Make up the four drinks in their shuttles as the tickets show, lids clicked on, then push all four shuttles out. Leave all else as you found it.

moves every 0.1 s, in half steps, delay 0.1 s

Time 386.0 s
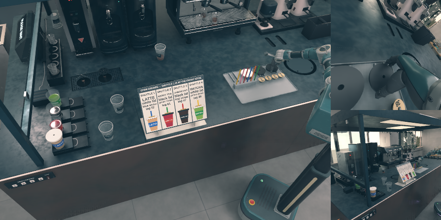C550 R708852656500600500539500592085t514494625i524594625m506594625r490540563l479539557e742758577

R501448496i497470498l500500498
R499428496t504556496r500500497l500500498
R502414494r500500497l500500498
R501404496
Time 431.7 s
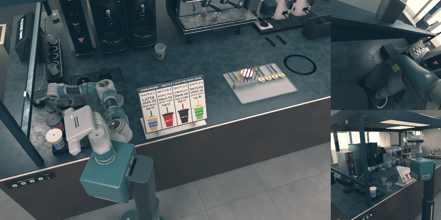C550 R312822528500600497425502566086t514494624i523594626m506594625r490543555l478541551e412761503

R503516499
R503500497
R503486497
R503474497
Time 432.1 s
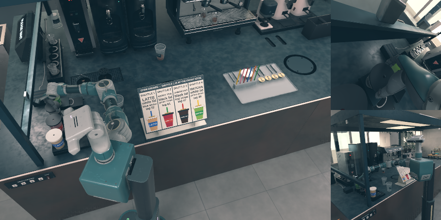C550 R312822528502600497425503566085t514494625i524594626m506594625r490543555l478541551e412761503

R504474495
hold
R504490495
hold
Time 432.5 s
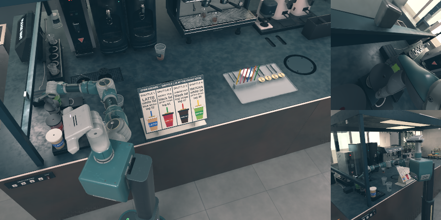C550 R312819527501600497425503566085t514494625i524594626m506594625r490543555l478541551e413759504

hold
R501496496
hold
hold
